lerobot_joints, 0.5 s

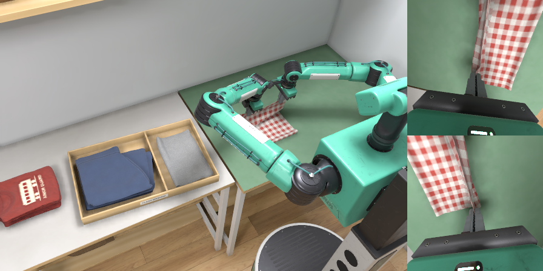R joints 79 30 -86 94 73 -86 -26, 638 -108 897, 14 0 -99, 99 -1 14, 2. L joints 100 23 -114 93 91 -66 -22, 633 77 897, 13 -1 -99, -99 2 -13, 2. Torso joints 617. Base. Camera -338 843 2166, 57 -31 -76, -45 -89 3
{"right_j1.pos": 79.4, "right_j2.pos": 29.6, "right_j3.pos": -85.7, "right_j4.pos": 93.6, "right_j5.pos": 73.3, "right_j6.pos": -85.9, "right_j7.pos": -25.7, "right_grip.pos": 2, "left_j1.pos": 99.9, "left_j2.pos": 22.9, "left_j3.pos": -114.4, "left_j4.pos": 92.6, "left_j5.pos": 91.0, "left_j6.pos": -66.0, "left_j7.pos": -21.8, "left_grip.pos": 2, "t1.pos": 616.9, "forward.pos": 0.0, "left.pos": 0.0, "turn_left.pos": 0.0}

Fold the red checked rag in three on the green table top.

{"right_j1.pos": 79.7, "right_j2.pos": 29.0, "right_j3.pos": -86.0, "right_j4.pos": 91.7, "right_j5.pos": 73.9, "right_j6.pos": -85.7, "right_j7.pos": -26.9, "right_grip.pos": 3, "left_j1.pos": 99.4, "left_j2.pos": 22.4, "left_j3.pos": -114.0, "left_j4.pos": 90.6, "left_j5.pos": 91.8, "left_j6.pos": -66.4, "left_j7.pos": -23.4, "left_grip.pos": 0, "t1.pos": 617.2, "forward.pos": 0.1, "left.pos": 0.0, "turn_left.pos": 0.0}
